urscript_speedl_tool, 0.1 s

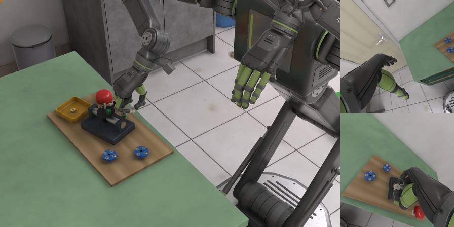R -145 921 1138, 0 100 1, -85 1 -53, 6, tips 18 32 106, 19 61 108, 6 45 65, -10 42 57, -21 42 52. L 167 663 892, 0 100 0, 76 0 65, 96, tips 15 12 123, 21 -106 124, 4 -106 125, -13 -107 122, -28 -104 102. Base. Camera 1847, -2 63 77, 100 3 0

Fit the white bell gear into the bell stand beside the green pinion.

speedl(in_tool([-0.154, 0.072, -0.047, -0.03, -0.02, -0.96]), a=5) # right
rq_move(255) # right
set_thumb([0.000, 0.000, 0.000]) # right
set_index([0.000, 0.000, 0.000]) # right
set_middle([0.000, 0.000, 0.000]) # right
set_ring([0.000, 0.000, 0.000]) # right
set_little([0.000, 0.000, 0.000]) # right
speedl(in_tool([0.000, 0.000, 0.000, 0.00, 0.00, 0.00]), a=5) # left
rq_move(0) # left
set_thumb([0.000, 0.000, 0.000]) # left
set_index([0.000, 0.000, 0.000]) # left
set_middle([0.000, 0.000, 0.000]) # left
set_ring([0.000, 0.000, 0.000]) # left
set_little([0.000, 0.000, 0.000]) # left
set_base([0.000, 0.000, 0.00])
